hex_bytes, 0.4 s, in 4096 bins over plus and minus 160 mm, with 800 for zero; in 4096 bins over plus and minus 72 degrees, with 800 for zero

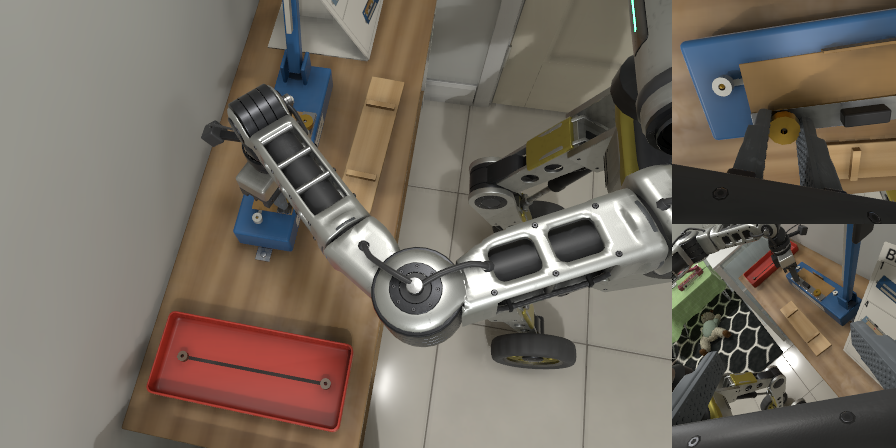R 139 441 786, -42 52 -75, -77 23 59, 110. L -124 776 377, 1 100 0, 54 -1 84, 23. Base. Camera 847, -6 92 38, 100 6 0

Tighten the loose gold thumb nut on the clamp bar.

8008008008008008000007FF7FC8038047FED57D5B800800800
